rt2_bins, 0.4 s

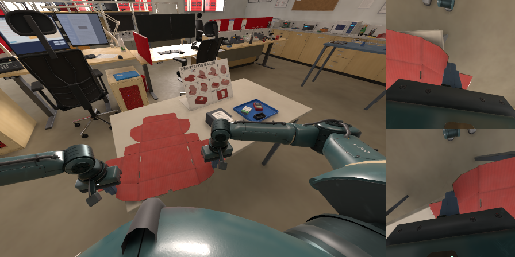R 374 -193 51, -1 -1 -100, 1 100 -1, 0. L 376 212 49, -1 0 -100, 1 100 0, 0. Base. Head -16 43. Camera 109 -23 549, 70 -20 -68, -27 -96 0

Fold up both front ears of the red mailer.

0 128 121 101 128 128 128 255 128 134 102 128 128 128 255 128 128 128 128 128
